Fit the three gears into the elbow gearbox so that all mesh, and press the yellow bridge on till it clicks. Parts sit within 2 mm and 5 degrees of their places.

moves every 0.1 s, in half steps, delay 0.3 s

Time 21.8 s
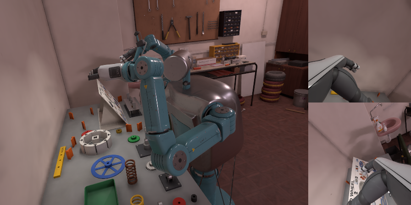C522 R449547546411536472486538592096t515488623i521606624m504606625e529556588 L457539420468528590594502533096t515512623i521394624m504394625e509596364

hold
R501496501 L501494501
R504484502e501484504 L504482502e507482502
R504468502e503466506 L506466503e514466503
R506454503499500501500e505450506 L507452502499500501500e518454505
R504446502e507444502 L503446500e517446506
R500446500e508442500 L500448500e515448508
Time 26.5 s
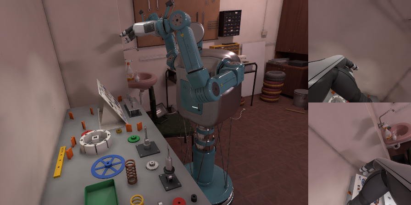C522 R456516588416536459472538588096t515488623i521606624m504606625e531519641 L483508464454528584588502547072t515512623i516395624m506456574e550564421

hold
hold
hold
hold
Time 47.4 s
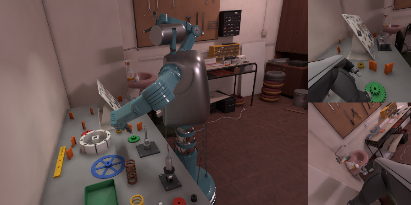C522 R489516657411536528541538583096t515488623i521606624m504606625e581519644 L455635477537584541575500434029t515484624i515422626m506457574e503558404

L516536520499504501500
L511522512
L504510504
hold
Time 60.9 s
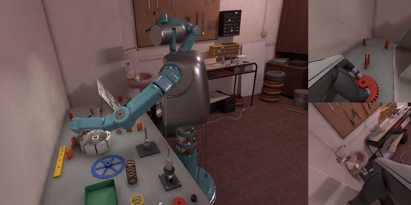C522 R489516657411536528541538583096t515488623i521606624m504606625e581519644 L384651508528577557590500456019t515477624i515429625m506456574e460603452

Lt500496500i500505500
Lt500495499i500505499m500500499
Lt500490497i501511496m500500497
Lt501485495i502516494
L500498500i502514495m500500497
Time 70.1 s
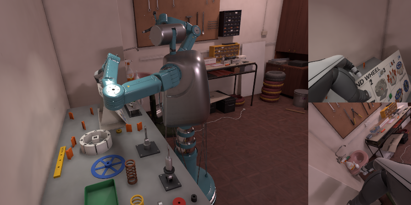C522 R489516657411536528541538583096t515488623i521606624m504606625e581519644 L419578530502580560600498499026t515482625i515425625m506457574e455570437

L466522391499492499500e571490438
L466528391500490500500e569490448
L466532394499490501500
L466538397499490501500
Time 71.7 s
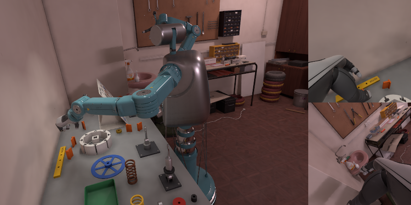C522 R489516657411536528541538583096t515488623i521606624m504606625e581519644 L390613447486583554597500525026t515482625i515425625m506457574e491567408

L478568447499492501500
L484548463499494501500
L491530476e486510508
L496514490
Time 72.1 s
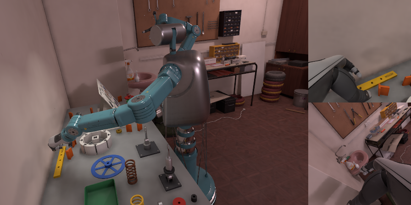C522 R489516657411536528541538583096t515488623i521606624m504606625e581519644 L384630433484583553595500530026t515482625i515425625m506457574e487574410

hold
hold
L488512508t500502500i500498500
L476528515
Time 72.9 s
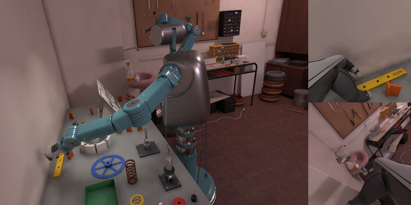C522 R489516657411536528541538583096t515488623i521606624m504606625e581519644 L379639430482584552595500532028t515483625i515424625m506457574e481579414

L488542525
L492526515
L497512506
L499506501
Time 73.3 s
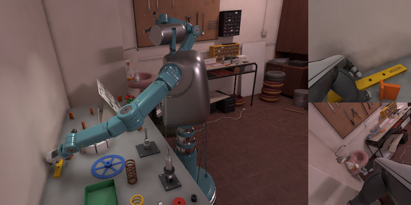C522 R489516657411536528541538583096t515488623i521606624m504606625e581519644 L373652439483583552595500531028t515483625i515423625m506457574e473589424

hold
hold
Lt499496500i500503500
Lt499494500i500505500
hold
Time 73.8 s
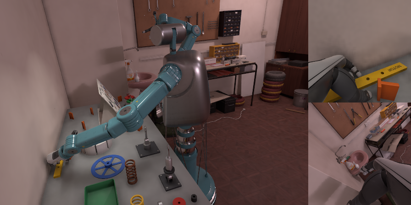C522 R489516657411536528541538583096t515488623i521606624m504606625e581519644 L372654440483583552595500531028t516483625i515423625m506457574e471591426

Lt499494500i500505500
Lt499494499i500505500
Li500505500
L501504501t499494500i500505500
Lt499496500i500506500
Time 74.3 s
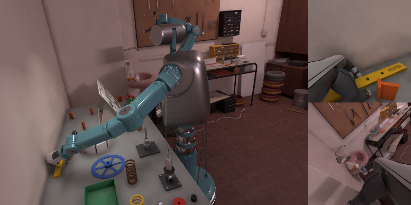C522 R489516657411536528541538583096t515488623i521606624m504606625e581519644 L372654440483583552595500531023t517480625i515428625m506457574e471591426

Lt499496500i500506500
Lt499498500i500501500
Lt500490498i501510497m500500499
Lt501481494i503519493m500500497
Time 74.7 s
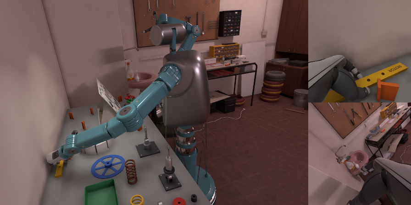C522 R489516657411536528541538583096t515488623i521606624m504606625e581519644 L372654440483584552595500531015t516474625i516432626m506457574e471591426

Lt502473490i504526490
L500500500t501474491i503524491m500500497
L500492500i503524491m500500497
L500480500m500500497
L501466499t501481494i503518494m500500497
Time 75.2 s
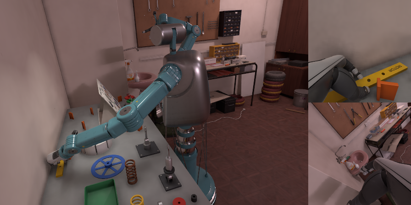C522 R489516657411536528541538583096t515488623i521606624m504606625e581519644 L372654440483584552595500531011t517472624i517435625m506456572e471591426

L504456502t501489497i500511497m500500497
L506450500m500500497
L504452502m500500497
L504460502t502487497i501513497m500500497
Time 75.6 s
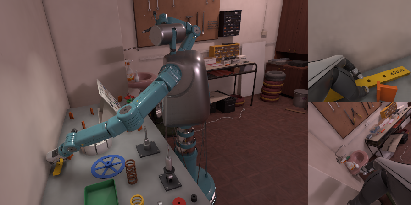C522 R489516657411536528541538583096t515488623i521606624m504606625e581519644 L372651440483584552595500531011t515472624i517435625m507456568e472589424

L503476503t502485496i502516495m500499498
Lt503482495i503518494m500499498
Lt503479494i504521493m500499499
L500500500t503477492i504522492
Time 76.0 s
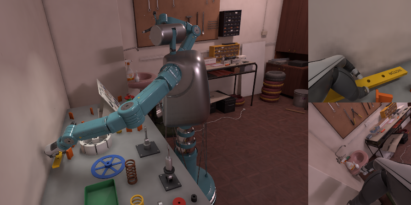C522 R489516657411536528541538583096t515488623i521606624m504606625e581519644 L373641440483584552595500531012t515472624i515434625m507456564e475583420

Lt503474491i504525490
L502504493
L505512482
L508524473
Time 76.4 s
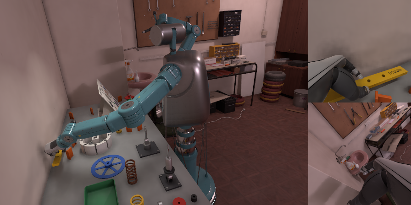C522 R489516657411536528541538583096t515488623i521606624m504606625e581519644 L373640440483584552595500531012t516472624i516435625m507455563e475583420

L509538469
L508548473
L505550482
L503542492t503477492i501522491
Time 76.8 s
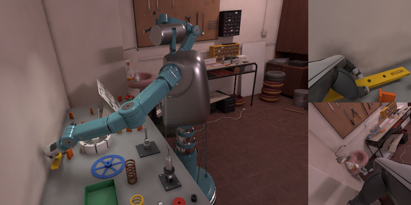C522 R489516657411536528541538583096t515488623i521606624m504606625e581519644 L374642437483584552595500531012t516472624i518435626m507455563e475584420

L500530497t503484496i500516495
L499516499t502489497i499511497
Lt502489497
hold
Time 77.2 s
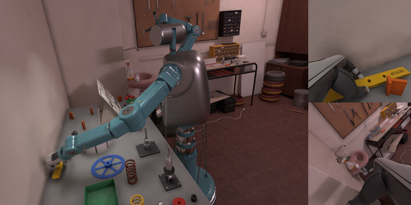C522 R489516657411536528541538583096t515488623i521606624m504606625e581519644 L375652433483584552595500531012t516472624i517435625m507455563e475590423

L501502499
hold
Lt501491498i501509498
Lt500497499i500503499
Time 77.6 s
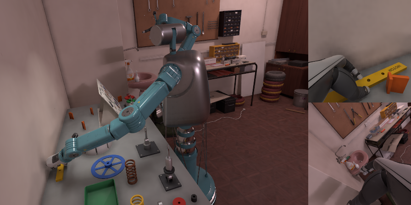C522 R489516657411536528541538583096t515488623i521606624m504606625e581519644 L375654433483583552595500531013t517472624i515435625m507455563e474591424

Lt500501500i500499500
Lt500501500
L500500500t500501500i500498500
Lt500502500i500497500
Lt500505500i500493500m500500502
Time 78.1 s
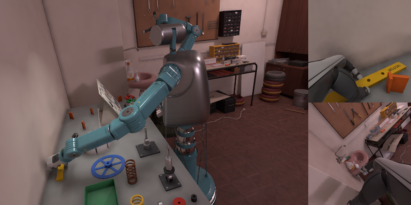C522 R489516657411536528541538583096t515488623i521606624m504606625e581519644 L375654433483584552595500531015t517474624i515434625m507455563e474591424

Lt499507500i500489500m500501506
Lt499505500i500490500m500502507
Li500493500m500501507
Lt499501500i500499500m500500505
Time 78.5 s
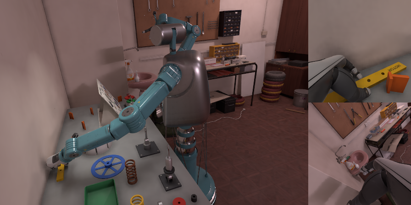C522 R489516657411536528541538583096t515488623i521606624m504606625e581519644 L375654433483584552595500531021t517478624i515430625m507455564e474591424

Lt499500500i500502500m500500504
Li500503500
L497500506e494492500
L495500513t499500500
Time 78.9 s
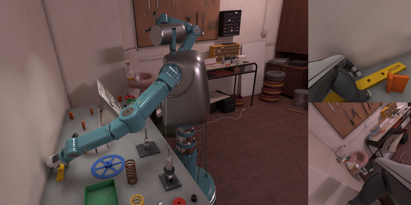C522 R489516657411536528541538583096t515488623i521606624m504606625e581519644 L375654433483584552595500531027t516482624i515422625m507457572e474591424

L492500521i500501500
L494500525
L494502522
L497502511
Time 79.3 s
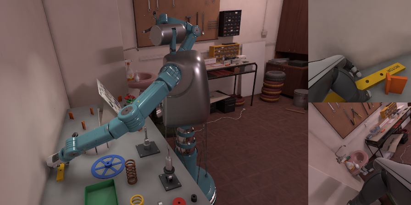C522 R489516657411536528541538583096t515488623i521606624m504606625e581519644 L375654435483584552595500531026t515482624i515424625m507457574e473590424

L497502506
hold
hold
hold
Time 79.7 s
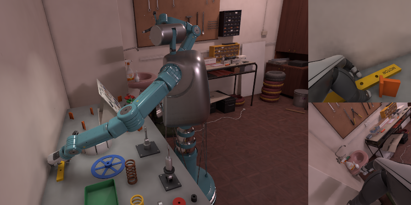C522 R489516657411536528541538583096t515488623i521606624m504606625e581519644 L374654438483584552595500531026t515482624i515425625m507457574e473590424

L501502501500494500500t500495500i500505500
L501504504500488500500
L500504503500490500500i500505500
L499502501t500495500i500505500
L501494499i500505500
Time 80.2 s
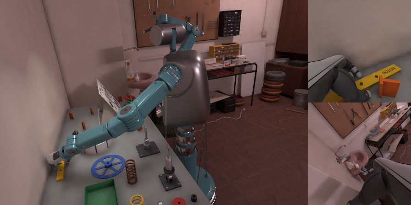C522 R489516657411536528541538583096t515488623i521606624m504606625e581519644 L374654438482584552595500532025t515481624i515426625m507457574e473589424

L504480496t499495500i500505500
L510452490t499495500i500505500
L520432486t500495500i500505500
L533418485t500495500i500505500
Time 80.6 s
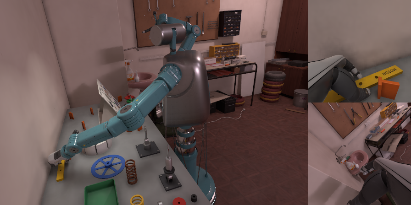C522 R489516657411536528541538583096t515488623i521606624m504606625e581519644 L374654439481584551593499536016t516476625i515432625m507457574e473588423

L543412487t500495500i500506500
L553414489t500495500i501506500
L558416492t500495500i501506500
L562420493t500495500i501506500
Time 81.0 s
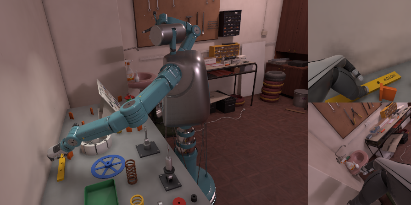C522 R489516657411536528541538583096t515488623i521606624m504606625e581519644 L378641436480584551593500537007t515470625i515438626m507457574e479580416

L562424493t500495500i501506500
L557434496t500495500
L548446499t500495499i500503499
L534462498t500495498i500505498
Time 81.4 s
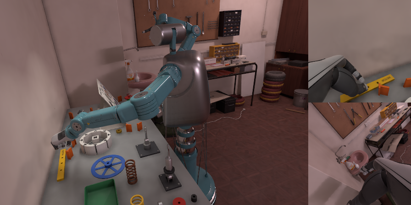C522 R489516657411536528541538583096t515488623i521606624m504606625e581519644 L389624434480584551593500537000t515464625i516445626m507457574e492568408

L520476498i500504499m500499498
L508490500t500496499i500501500
Lt500494499i500501500
L500500500t500493499i500503499m500500499
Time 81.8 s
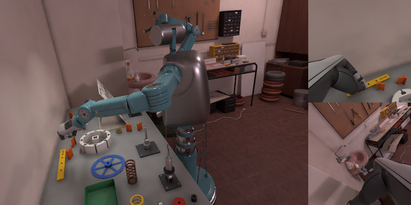C522 R489516657411536528541538583096t515488623i521606624m504606625e581519644 L399612433480584551593500537000t515461625i517450625m507457574e502560404

Li501504499m500500498
L500500500t501495498i501503499m500500497
Lt501496498m500500498
hold
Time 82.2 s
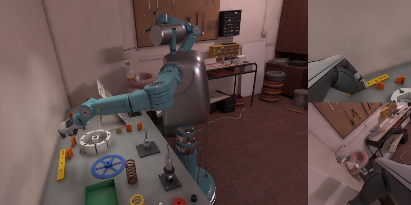C522 R489516657411536528541538583096t515488623i521606624m504606625e581519644 L401611433480584551593500536000t515460625i517449625m507456572e504559404

hold
L493506498t500501500i500499500
L486512494t500512500i499487501m500500503
L471526489t500521501i498478501m499500505
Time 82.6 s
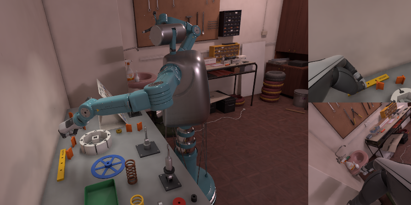C522 R489516657411536528541538583096t515488623i521606624m504606625e581519644 L401611433480584551593500536000t515460624i517449626m507456569e504559404

L458538485t500520500i498478500
L451548486m500500502
L449552487t500505499
L451556491
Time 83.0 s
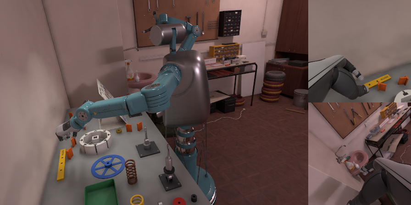C522 R489516657411536528541538583096t515488623i521606624m504606625e581519644 L396614432480584551593500536015t515474625i516433627m506456573e501561405

L453560497
L458564502
L462566506i500501499
L466564513t500499500e457532530
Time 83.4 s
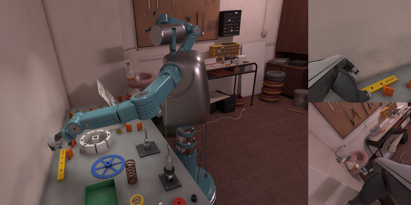C522 R489516657411536528541538583096t515488623i521606624m504606625e581519644 L386626429481583552593499536027t515482624i515424626m506456574e490569408

L473564518e464530529
L478556521
L485554522497498500500
L487544521
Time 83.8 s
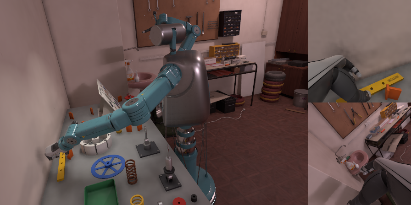C522 R489516657411536528541538583096t515488623i521606624m504606625e581519644 L378639432481583552593499536026t515482624i515425625m506456574e481578414

L488538519
L491530517
L494522514
L497516508
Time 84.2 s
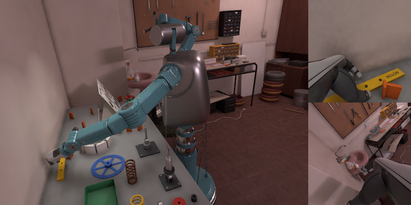C522 R489516657411536528541538583096t515488623i521606624m504606625e581519644 L375649436480584550593500537026t515481624i515425625m506456574e475584419

L498510504
L498504504
hold
hold
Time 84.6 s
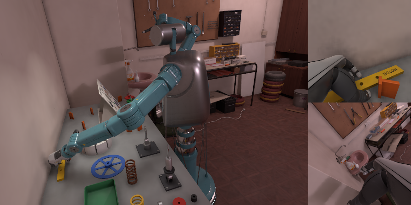C522 R489516657411536528541538583096t515488623i521606624m504606625e581519644 L374654438480584550593500537026t515481624i515425625m506456574e473587422

L500502500t500501501
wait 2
Lt500496500i500503500
Lt500495500i500504501
Lt500494500
Lt499495500i500505500
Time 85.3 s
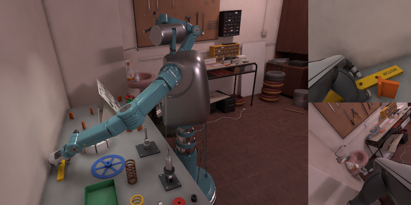C522 R489516657411536528541538583096t515488623i521606624m504606625e581519644 L374654439480584550593500537026t516481625i515425625m506456574e473587423

Lt499495500i500507500
Lt499495500i500507500
Lt499494500i500506500
L500504500t499498499i500503499
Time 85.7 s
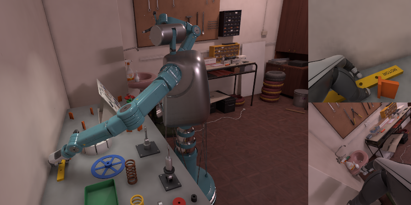C522 R489516657411536528541538583096t515488623i521606624m504606625e581519644 L374654439480584550593500537019t516476625i515428626m506456574e473587423

Lt500492498i501509498m500500499
Lt500485495i502515495m500500497
Lt501479493i503521493
Li503520493m500500497
L501498499t501480494m500500497
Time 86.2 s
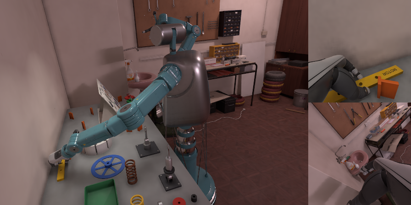C522 R489516657411536528541538583096t515488623i521606624m504606625e581519644 L374654439480584550593500537014t516474625i515434626m506456574e473587423

L501486499m500500497
L506462497t501482495i503518494m500500497
L516432496t501487497i502513497m500500497
L526410495t500490498i501510498m500500497
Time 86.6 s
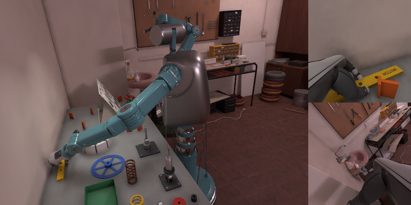C522 R489516657411536528541538583096t515488623i521606624m504606625e581519644 L374654439480584550593500537012t516472624i515435625m507456570e473587422

L534398495t501488497i502512497m500500497
L540394498t501486496i502515495m500500497
L544392500t501483495i502517494
L544392503t502481495i503518494m500499498
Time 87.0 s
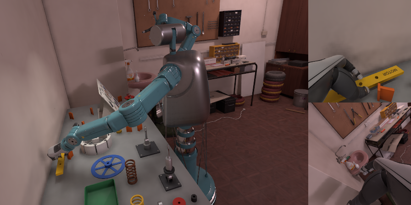C522 R489516657411536528541538583096t515488623i521606624m504606625e581519644 L377642438480584550593500537012t516473624i515435626m507456566e478579416

L544392503t502479494i503519494
L544392503
L541390500i503520493
L538390497t502480494
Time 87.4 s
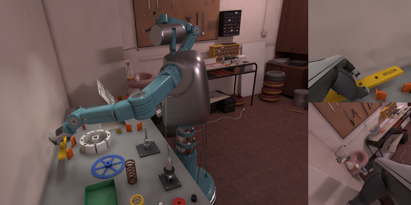C522 R489516657411536528541538583096t515488623i521606624m504606625e581519644 L385620438479584550593501537012t516473624i515435625m507456563e489569409

L537390493
L533394488
L527406482
L520426481
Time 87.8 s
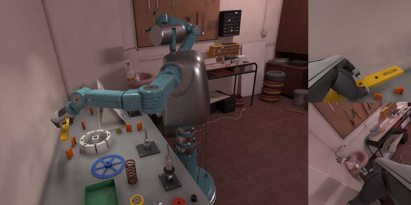C522 R489516657411536528541538583096t515488623i521606624m504606625e581519644 L394597437479584550593500537012t516472624i516435626m507455562e498562406

L513450485
L506472492
L502488496
hold
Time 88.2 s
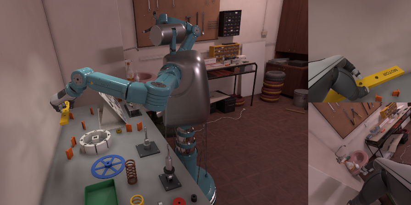C522 R489516657411536528541538583096t515488623i521606624m504606625e581519644 L400578434480584550593500537012t516472624i516435626m507455562e501559405

hold
hold
B500499495
B501496483
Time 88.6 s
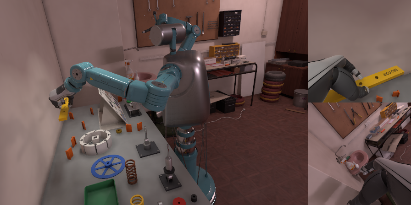C522 R489516657411536528541538583096t515488623i521606624m504606625e581519644 L401574433480584550593500537012t516472624i516435626m507455562e501559405

B503493468
B504490455
B505488444
B505486436
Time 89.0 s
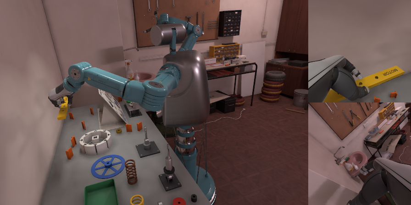C522 R493516659412536531544537581096t515488623i521606624m504606625e584519644 L398574439482584551594500534012t516472624i516435626m507455562e498559406

B505485430
B505484427
B506485427
B506485430
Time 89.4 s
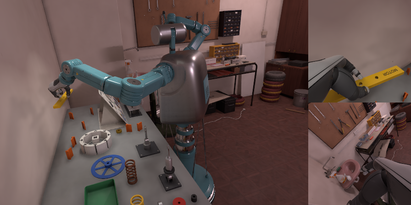C522 R515516673419536546558538572096t515488623i521606624m504606625e600519642 L382575473491584554599500517012t516472624i516435626m507455562e477559422

B505486436
B504488445
B503491456
B502494469
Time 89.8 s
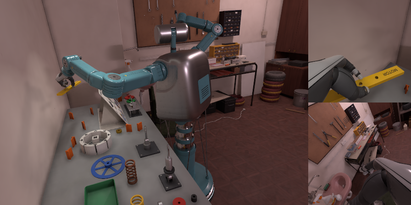C522 R545516684431536563572538558096t515488623i521606624m504606625e622519635 L372575517503584554600500495012t516472624i516435626m507455562e454559447

Lt503480494 B502496483
hold
hold
hold
